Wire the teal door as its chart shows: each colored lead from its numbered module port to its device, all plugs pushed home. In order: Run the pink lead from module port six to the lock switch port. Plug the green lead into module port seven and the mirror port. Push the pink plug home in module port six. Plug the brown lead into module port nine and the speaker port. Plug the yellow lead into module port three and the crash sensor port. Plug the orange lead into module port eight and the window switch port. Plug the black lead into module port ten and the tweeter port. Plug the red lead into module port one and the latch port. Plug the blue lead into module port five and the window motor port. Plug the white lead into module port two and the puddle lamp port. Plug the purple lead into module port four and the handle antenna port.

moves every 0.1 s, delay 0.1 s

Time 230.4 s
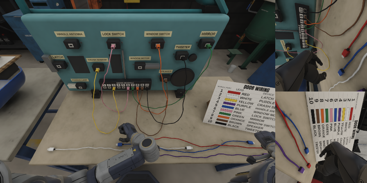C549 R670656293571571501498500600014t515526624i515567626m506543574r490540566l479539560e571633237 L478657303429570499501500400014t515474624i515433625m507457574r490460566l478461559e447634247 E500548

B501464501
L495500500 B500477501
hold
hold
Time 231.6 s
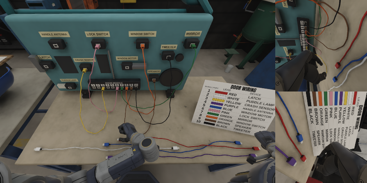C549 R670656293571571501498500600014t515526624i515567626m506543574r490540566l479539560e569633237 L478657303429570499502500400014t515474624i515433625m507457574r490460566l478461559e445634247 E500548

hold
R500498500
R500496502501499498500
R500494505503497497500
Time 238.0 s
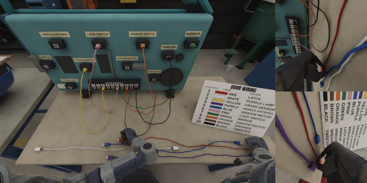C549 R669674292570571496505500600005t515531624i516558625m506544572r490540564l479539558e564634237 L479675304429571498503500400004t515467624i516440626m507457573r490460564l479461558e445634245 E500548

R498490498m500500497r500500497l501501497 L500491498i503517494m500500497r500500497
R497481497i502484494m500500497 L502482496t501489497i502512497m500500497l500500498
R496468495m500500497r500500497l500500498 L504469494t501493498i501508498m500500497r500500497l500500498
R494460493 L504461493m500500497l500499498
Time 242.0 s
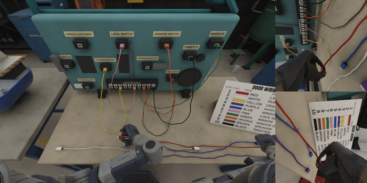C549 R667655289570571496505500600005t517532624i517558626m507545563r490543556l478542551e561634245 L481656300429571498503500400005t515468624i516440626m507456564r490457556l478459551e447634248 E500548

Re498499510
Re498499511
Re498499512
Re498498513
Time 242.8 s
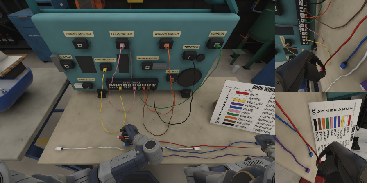C549 R666655289570571497505500600005t517532624i517558626m507545563r490543556l478542551e558633253 L481656300429571498503500400005t515468624i516440626m507456564r490457556l478459551e447634248 E500548

R463493503t500516495 L489488502
R449489505 L485483503500501500500
R440488507 L482480503500503500500
R437488508 L480480503500505500500
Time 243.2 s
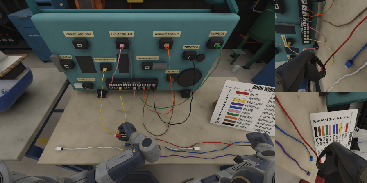C549 R649652291571571496505501600005t516532624i517558626m507545563r490543556l478542551e548634229 L476650302429571499501499400005t515468624i516440626m507456564r490457556l478459551e446635243 E500548

R436489508 L479480503500507500500t501491498i501509497
R436490508 L478480504501509500500t501489497i501511496
R436491508500499501500 L476481504501510500500t502488497i502512496
R436491508 L475482503500511501500t502486496i502514495m500499499
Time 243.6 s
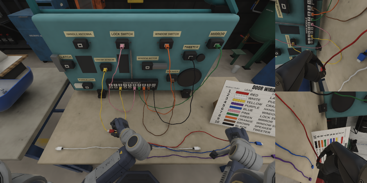C549 R621647295571570497504501600005t516532624i517558626m507545563r490543556l478542551e545628206 L467641304430571507490499401004t515468624i516441625m507456564r490457556l478459551e445634229 E500548

R437491508500497501500 L474482503500511501500t502484495i503515495
R437491509500495500500 L473482503501511500500t502483494i503517494
R436492509500492500500 L472482503501512500500l500499499
R437492508500490501500 L471482503500512500500
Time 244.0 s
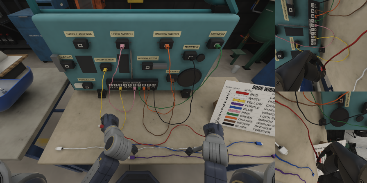C549 R593643299571570501498501600005t516532624i517558626m507545563r490543556l478542551e547623198 L456633306432571518474499404004t515467624i516441626m507455563r490457556l478459551e447631214 E500548

R437493507500488501500e510498495 L470483503500512500500
R437493508500487500500e511502502 L470483503501512500500
R436493509500486500500 L469483503501512500500
R436494509500485500500 L468483504500512500500
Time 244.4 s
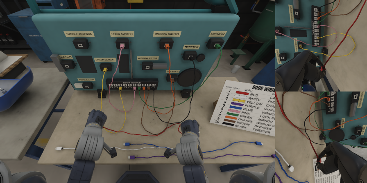C549 R566640303569571514480500598005t516532624i517558626m507545563r490543556l478542551e552624198 L443626309437571530457500410004t515467624i516440626m507455563r490457556l478458551e451629207 E500548

R437495509499485500500 L468484505500513501500
R437494510499485501500 L468484505500514500500
R437494510500484501500 L468484505500515500500
R438495510500483500500 L467484506500516500500
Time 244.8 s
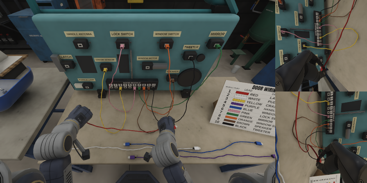C549 R538637307564571530458500591005t516532624i517558626m507545563r490543556l478542551e557631214 L429619311443571542440500420004t515467624i516440626m507455563r490457556l478458551e455633220 E500548

R438495511500482500500 L466484507500517500500
R439495512500481501500 L466484507500517500500
R441496512500480501500 L466485508500518500500
R443496513500478501500t503516495 L467485509500519500500
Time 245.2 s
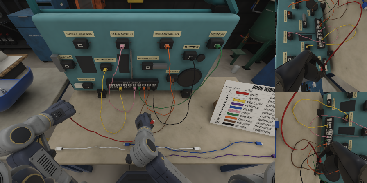C549 R510635313554570546435500576005t516532624i517558626m507545563r490543556l478542551e558635239 L415612314455571555422500437004t515467624i516440626m507455563r490457556l478458551e445634247 E500548

R448496514499477501500 L470485511500520500500e456485544
R455496515499477501500 L472486512500521500500e449483523
R463497516500477501500 L475489513500520500500t501486496i502516494r499500499e446483506
R469499518500477501500 L479491515500519500500t501484495i503518493e450481499
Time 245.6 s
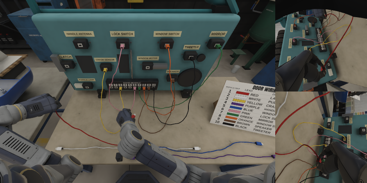C549 R488634319536571561413501550005t517532624i517558626m507545563r490543556l478542551e556633256 L402606320475570566407500464004t515467624i516440626m507455563r490457556l478458551e424627258 E500548

R476500520500476501500 L483491518500519500500t501489497i502513496e457479502
R481500523500476502500 L487492521500518500500t500493498i501508497e464477507
R487501530500478502500 L491493529500515500500e469476509
R492501537500481501500 L494493537500511500500r500500501l500501501e471475509
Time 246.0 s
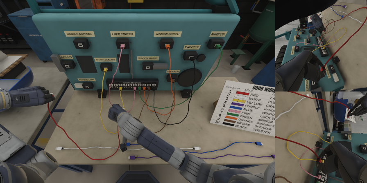C549 R476634329513571569402501517005t517532624i517558626m507545563r490543556l478542551e559630264 L396603329494571570400500491005t515468624i516440625m507455563r489457556l478458550e408617261 E500548

R495502544500486502500 L496493542t501491498i501509497e474474509
R496503548500492502500 L498494544501501500500t502489497i502510497e482476514
R496503548 L500495541t502487496i502512496r500500499
R495503544 L502495536t501486496i502514496
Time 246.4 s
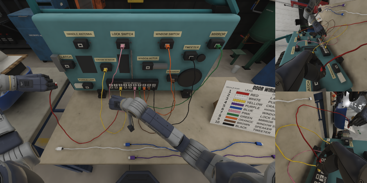C549 R473637348501571570400501500005t517532624i517558626m507545563r490543556l478542551e560623278 L393601348500571570400501499005t515468624i516440625m507455563r490457557l478459551e399607266 E500548

R492503538501499502500 L502496530t501485495i502516494
R488504531 L502496526t502483494i503517493
R483505522 L501496521t502486496i503515495r500499500l501499499
R479505515 L501496517t501491497i501509497
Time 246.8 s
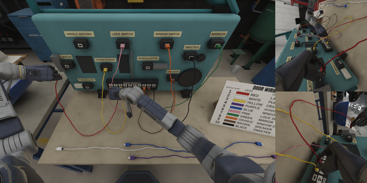C549 R467639363500571571400501499005t517532624i517558626m507545563r490543556l478542551e555616287 L393600361500571571400501499004t515467624i516441625m507455563r490457556l478459551e399601273 E500548

R477506511t500516495i502482493 L501497515t501493498i501507498
R478507510 L502497513l500500501
R482507508 L502498511t501492498
R486506507 L501498509m500501501r500501500
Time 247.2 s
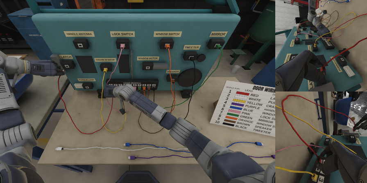C549 R457642369500571571400500499005t516532624i516558625m507545563r490543556l478542551e546611291 L394599368500571571400501499005t515468624i516440625m507455563r490457556l478458551e399597277 E500548

R490505505 L501498506
R493503503 L501498504
R497502500500500500500
hold
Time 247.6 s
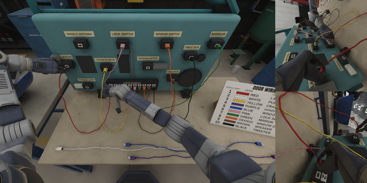C549 R453645371499571571400500499005t515532624i516558625m507545563r490543556l478542551e543609292 L393599371499571571400501499005t515468624i516441625m507456563r490458556l478458551e399596279 E500548

hold
hold
hold
L502499499
R502499499 L503499498500501500500
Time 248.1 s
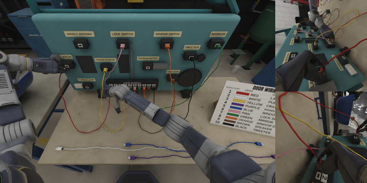C549 R453645371499571571400500499005t515532624i516558625m507545563r490543556l478542551e543609292 L394599371499571571400501499005t515468624i516441625m507456563r490458556l478458551e399596279 E500548

L503499498
hold
hold
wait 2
R501499501 L502498503496500500500
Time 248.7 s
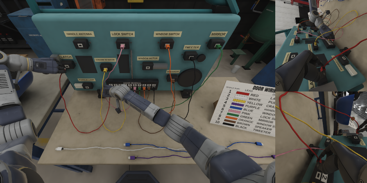C549 R453645371499571571400500499005t515532624i516558625m507545563r490543556l478542551e543609292 L394599370500571571400501500005t515468624i516441625m507456563r490458556l478458551e399596279 E500548

R501499504 L503497507493500500500
R501499507 L503497508
R501499508500500499500 L502498508
R501499508 L501499508
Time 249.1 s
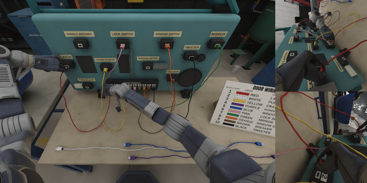C549 R453645374500571571400501499005t515532624i516558625m507545563r490543556l478542551e542607294 L394599374500575566400501500005t515468624i516441625m507456563r490458556l478458551e399590283 E500548

R501498507 L501498508
R501499507 L502498507500500501500
R501499507 L502499506
hold
